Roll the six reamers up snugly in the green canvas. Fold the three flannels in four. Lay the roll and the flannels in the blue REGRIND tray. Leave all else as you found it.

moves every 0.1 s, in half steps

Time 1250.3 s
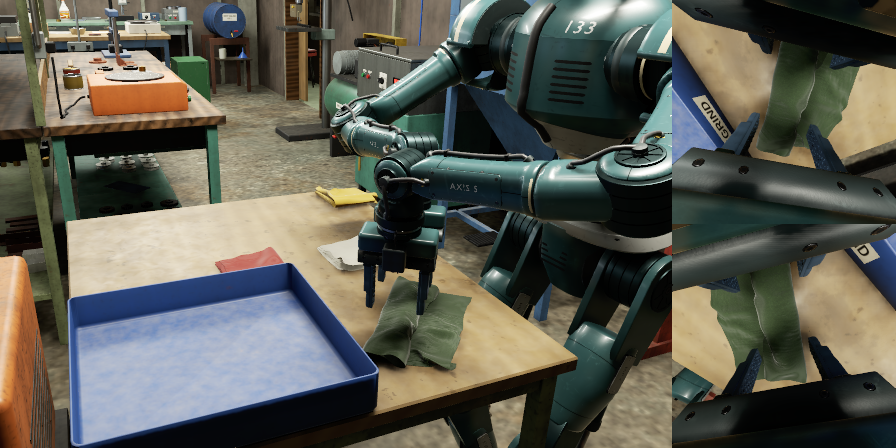C522 R529620476497600492403499525066e511572552 L525620453502600508597500476066e582554404

hold
hold
R504500500500500500495 L502500499498500501495
R509500500502500499500 L505500497
R518502500504500498495 L513500494496500500500
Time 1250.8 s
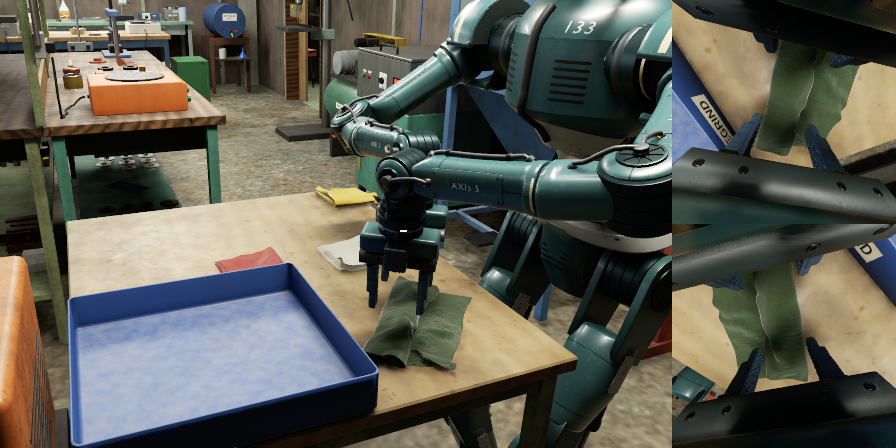C522 R531620476498600493403500525058e511572552 L526620453502600507597500476061e582554404

R525502501505500497500 L520502490496500500495
R534502501505500497495 L524502486494500501500
R538500501505500497500 L528502484492500502495
R538502501508500498495 L529502483493500504500
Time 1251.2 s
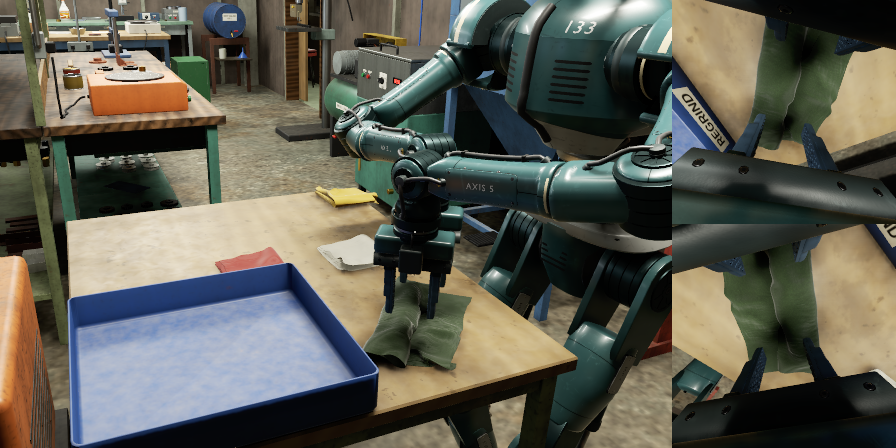C522 R537620476500600496403500525052e513574548 L531621450501600503597500476051e586554401

R540502500 L530502485495500503495
R542504499504500498495 L534504483
R545504500 L536506482497500499495
R542508499502500499495 L537510484
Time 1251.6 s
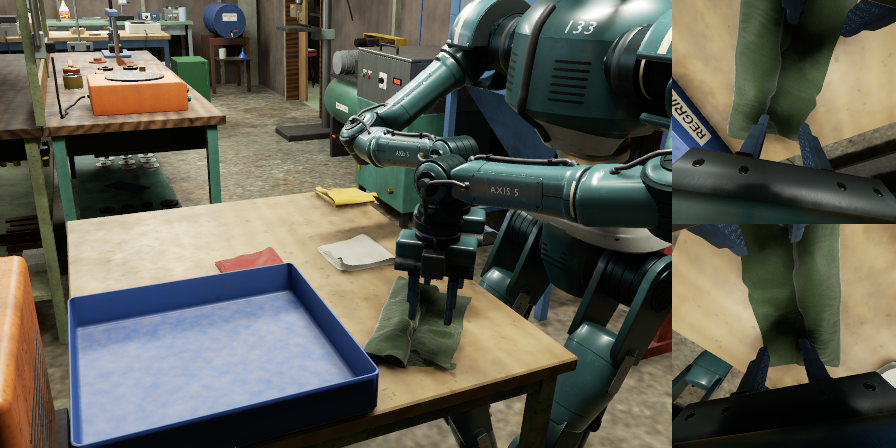C522 R547621476501600500403501525038e516576544 L539622446500600500597500476041e592554397

R538512496 L533514486500500500495
R526522498500500500495 L523522488
R515528499 L513526494500500500495
R506522499 L505522497
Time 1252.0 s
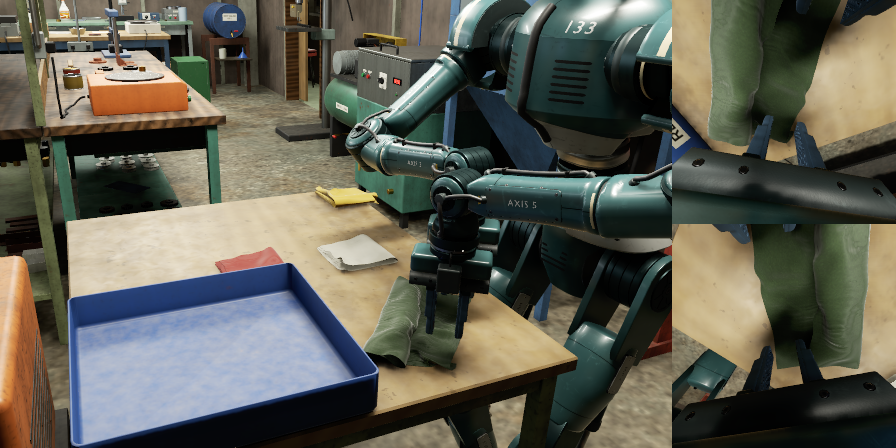C522 R552626476501600500403501525032e519579542 L543626445500600500597500476031e596555395

R502512499 L503512501
hold
L500502500
R500500500500500500497
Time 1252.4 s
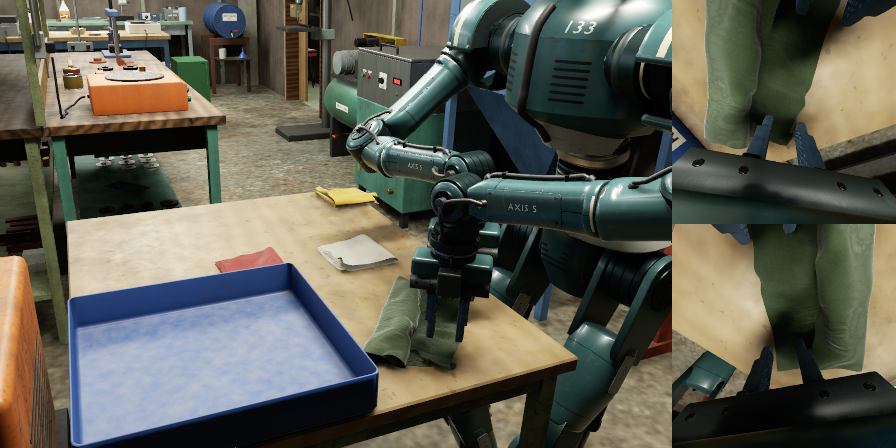C522 R552627476501600500403501525032e519579543 L543627445500600500597500476031e597556395

hold
hold
hold
hold
R500502500500500500495 L500502500500500500495
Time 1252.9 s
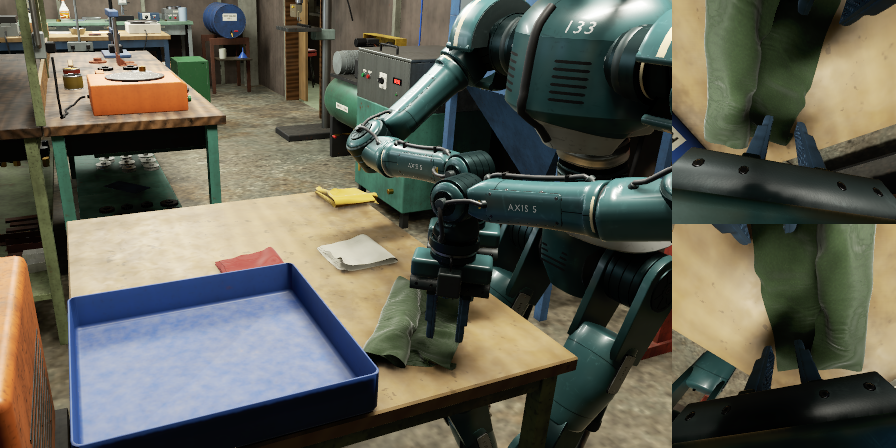C522 R552627476501600500403501525025e519579543 L543627445500600500597500476031e597556395

R500504500 L500504500
R500508500 L500508500
R498512501 L500512500
R498514501 L502514499
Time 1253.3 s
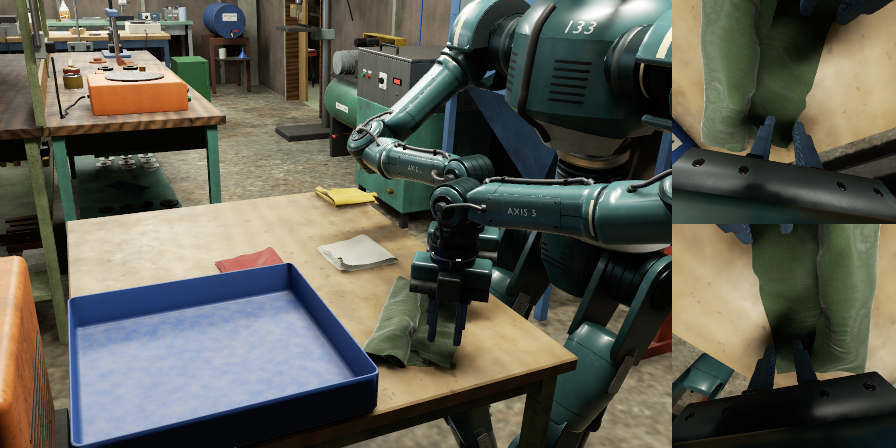C522 R552629476501600500403501525024e520580543 L543629445500600500597500476026e597557396

R500514500 L502514499
R500514500 L500512500e496498502
R500514500501498502500 L498512501500500500497
R500510500 L500510500
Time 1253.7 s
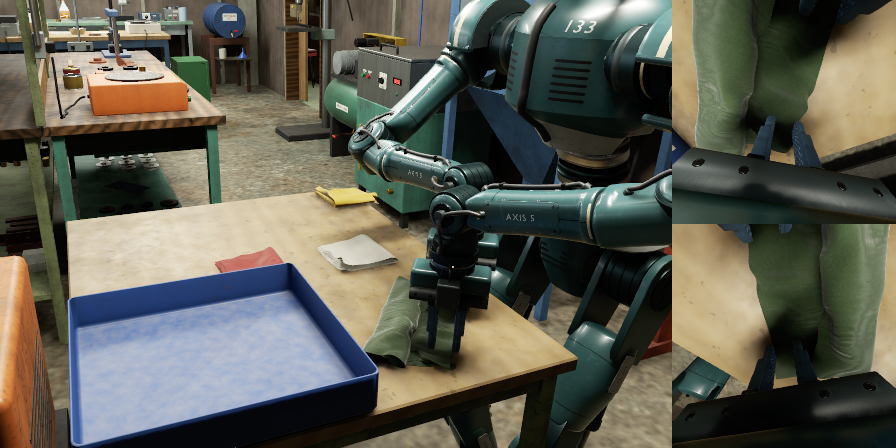C522 R552631476500600500403500524024e520581543 L543632445500600500597500476025e596557396

hold
R500502500 L500502500
hold
hold
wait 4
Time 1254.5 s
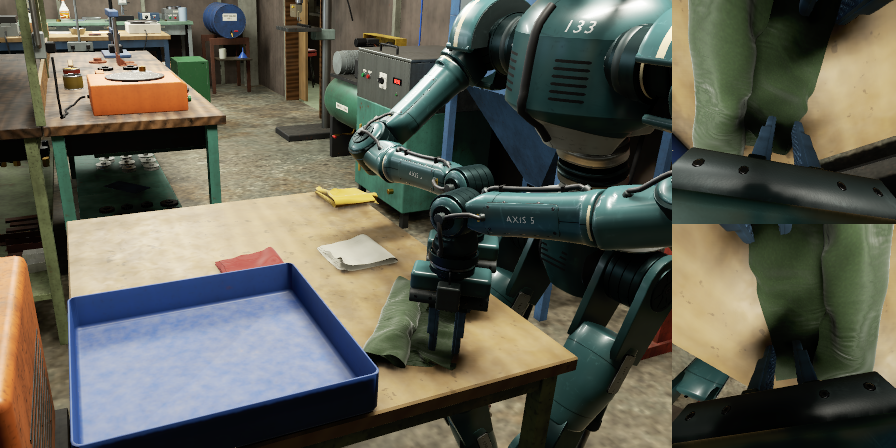C522 R552632476500600500403500524024e520581543 L544632445500600500597500476023e596557396

R500502500 L500504500
R500506500
R500508500 L500506500
hold
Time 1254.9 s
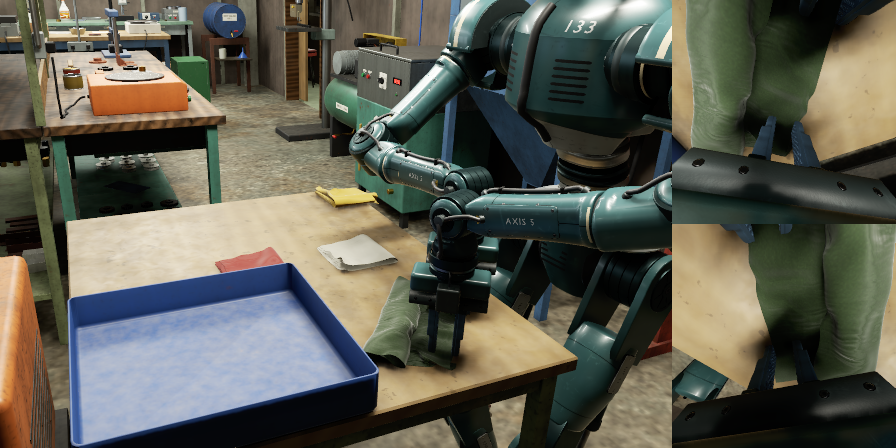C522 R552633476500600500403500524024e521581543 L544633445500600500597500476023e596558396

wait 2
R500502500
R500502500500502500497 L500502500500500500497
R500504500
R498504501500500500497 L498504501500500500497
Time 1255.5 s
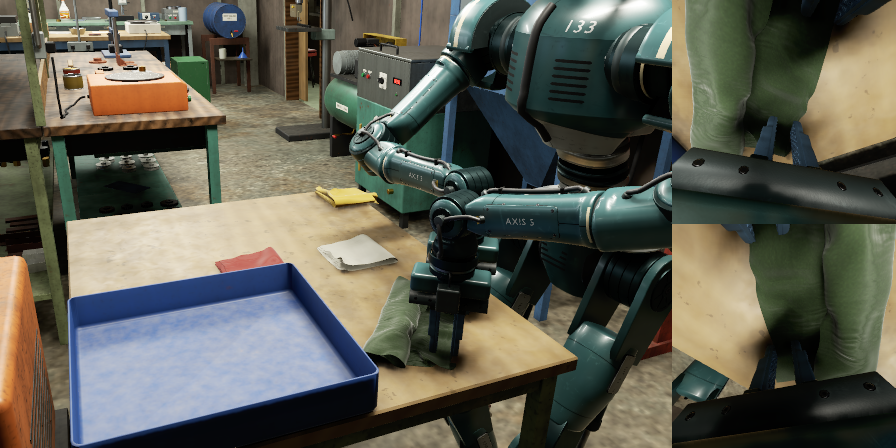C522 R552633476500600500403500524021e521581543 L544633445500600500597500476020e596558397

hold
R498506501500500500497 L500504500500500500497
hold
R498506501500500500497 L500504500500500500497
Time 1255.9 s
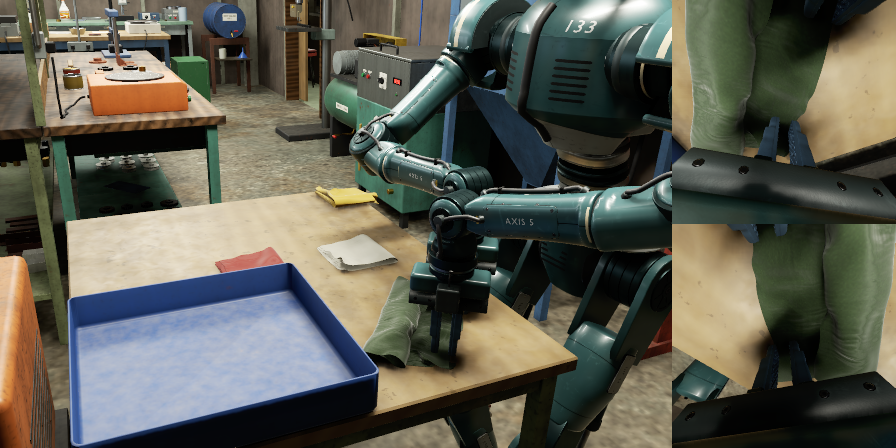C522 R552633476500600500403500524016e521581544 L544633445500600500597500476015e596558397

hold
R498504501501500502497 L498504501500500500497
hold
R498506501500500500497 L499504498500500500497
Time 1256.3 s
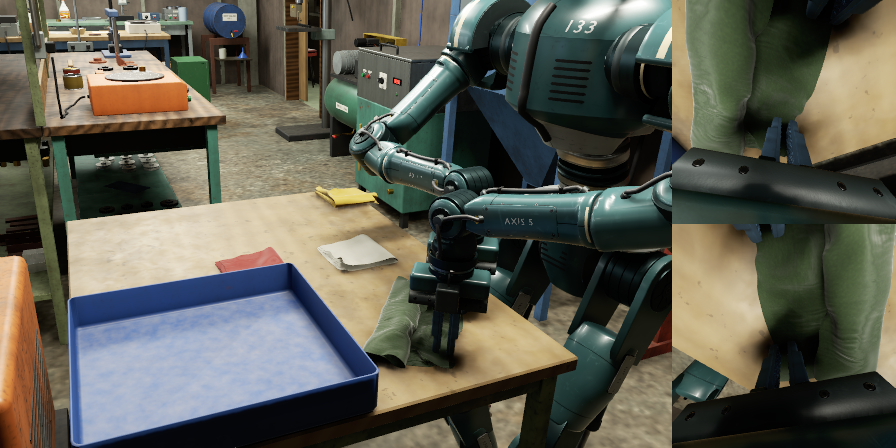C522 R552633476500600500403500524012e521581544 L543633445500600500597500476010e596558397

hold
R498506501502500499497 L500504500500500500497
hold
R500504500500500500497 L500506500
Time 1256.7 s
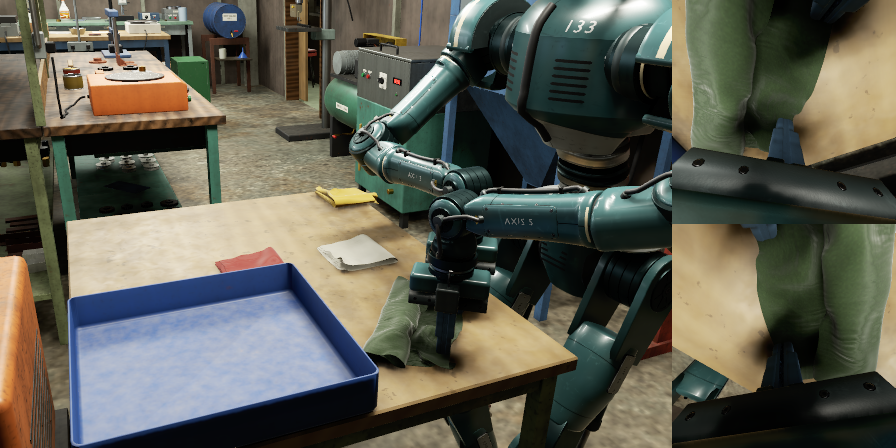C522 R552633476500600500403500524002e521581544 L543633445500600500597500476000e596558397

hold
L500504500
R498506501 L498504501
R496506502 L496504500
R495506503 L496504500
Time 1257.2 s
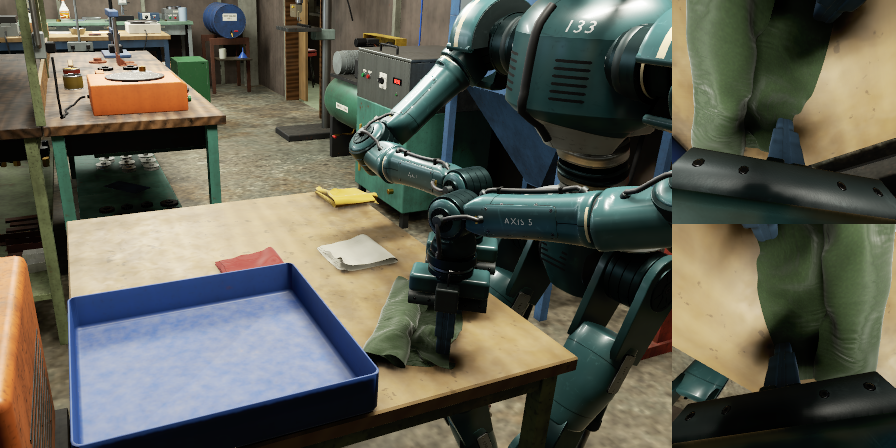C522 R552633476500600499403500524000e521581544 L543633445500600500597500476000e595558397

L496504500
R494506501 L494504501
R492506502
L496504502
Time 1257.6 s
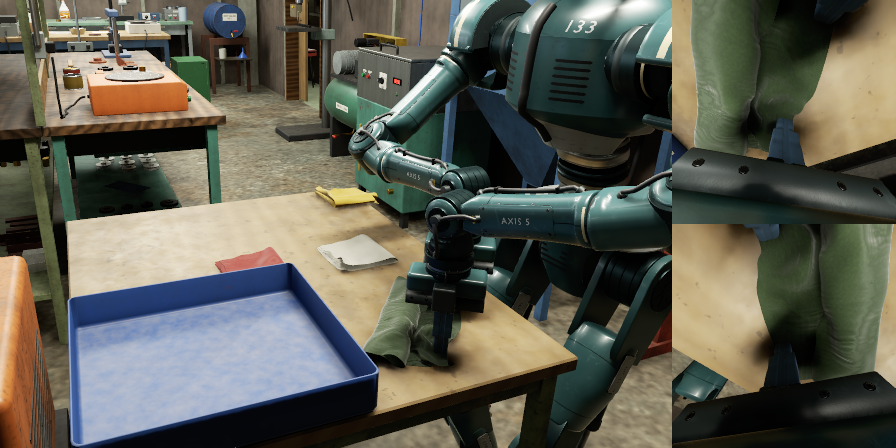C522 R551633476500600499403501524000e520581544 L542633445500600500597500476000e595558397

R495504503 L496504500
R495506503 L494504501
R493506504
L496506500
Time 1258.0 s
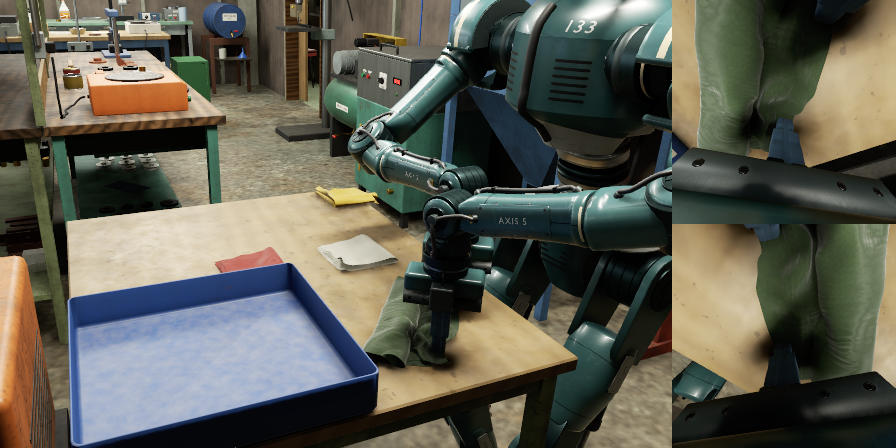C522 R550633476500600499403501524000e520581545 L542633445500600500597500476000e594558398

hold
R496506502 L498504501
L500504500
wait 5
R498506501
L502504499
R502504499 L504504498
R504504500 L507504496
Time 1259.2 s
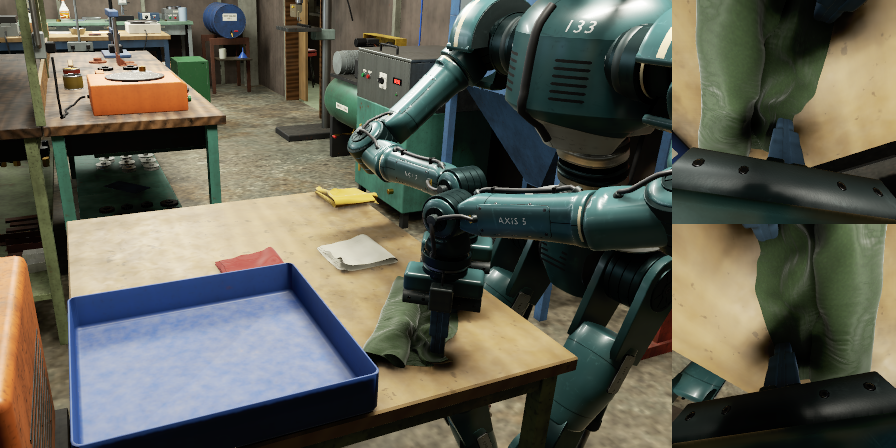C522 R550633476500600499403500524000e520581545 L541633445500600500597500476000e594558398

R509504500 L510504497
R513504498 L512504496
R513504498 L512504496
R511504499 L512504496
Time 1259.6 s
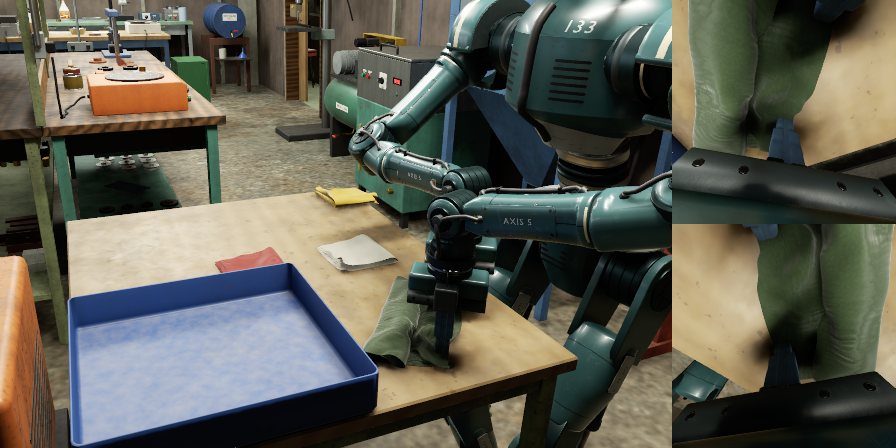C522 R552633476500600499403500524000e521581544 L543633445500600500597500476000e596558397

R511504499 L512504496
R513504498 L512504496
R511504499 L510504497
R507504501 L508504498
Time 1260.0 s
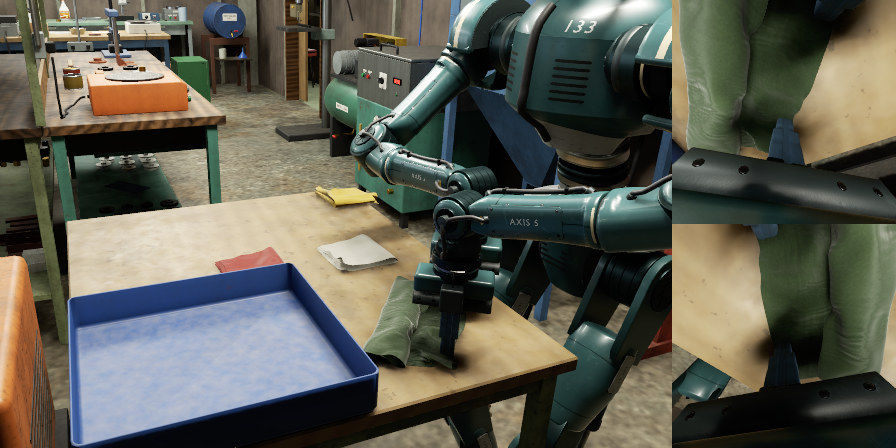C522 R553633476500600499403500524000e521582543 L545633444500600500597500476000e597558396

R504504500
hold
hold
R503500501 L504498498
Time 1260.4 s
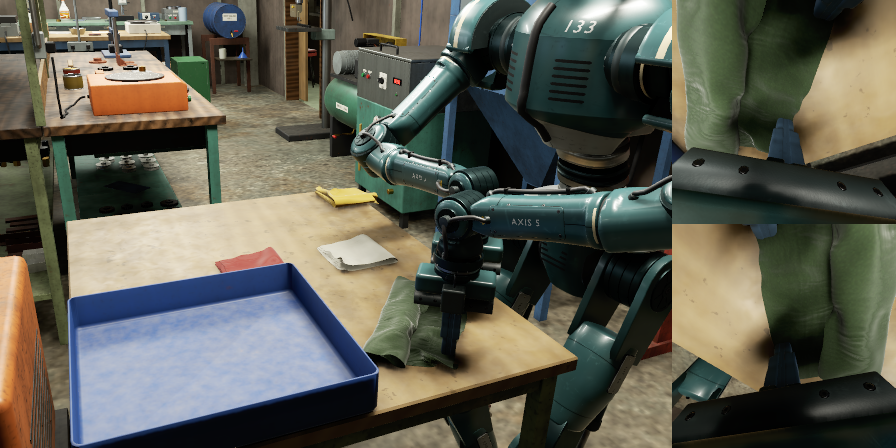C522 R554633476500600500403500524000e522582543 L545633444500600500597500476000e598558396

R503494501 L504494498
R502488499 L500486500
R500482500 L500482500
R500484500 L500484500
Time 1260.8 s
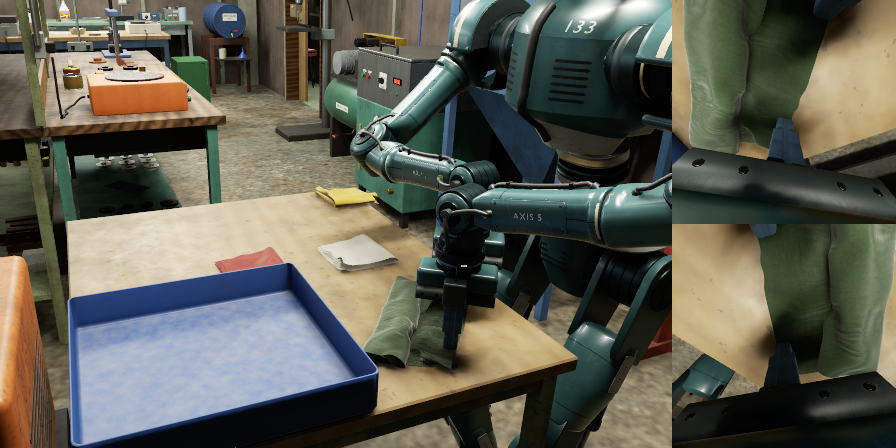C522 R554630476500600500403500524000e521581543 L546630444500600500597500476000e598557395

R500488500 L500488500
hold
R500498500 L500498500
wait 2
R500498500500496500540 L499500498500504500540
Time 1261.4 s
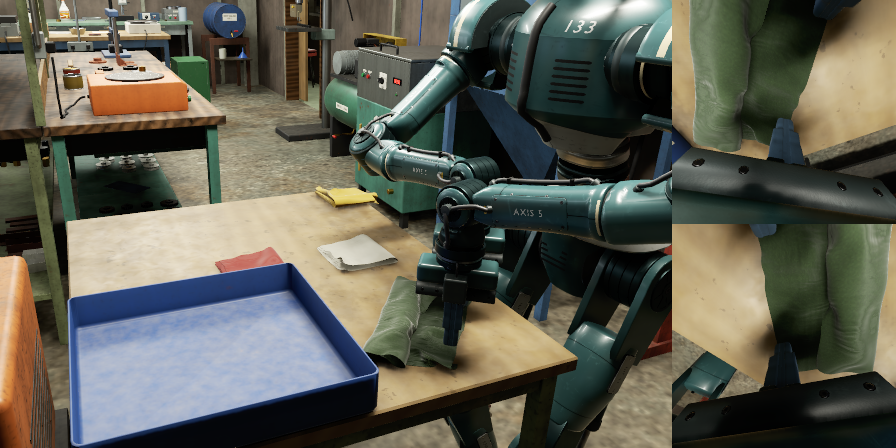C522 R554629476500600500403500524000e521581542 L546629444500600500597500476000e598556395

R501498502500490500540 L499498498500510500540
R502496504500476500540 L500494496500524500540
R503492505500464500534 L499492494500538500537
R505488506501454502500 L500490491500546500500
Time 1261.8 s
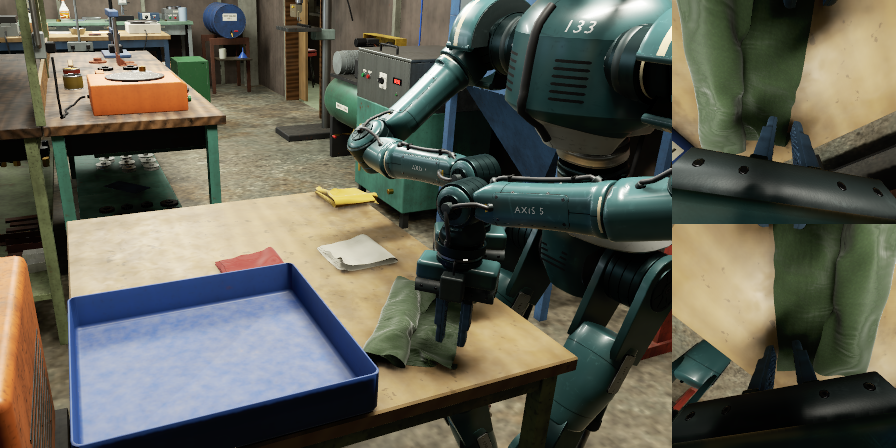C522 R555628477500600500400500508028e519579542 L546628443500600500592500460026e598554394

R506488508503448501500 L499488489500550500500
R506488508502448499500 L499486489500552500500
R506488508500448500500 L498488492500552500500
R504490509500448500500 L498488492500554500500
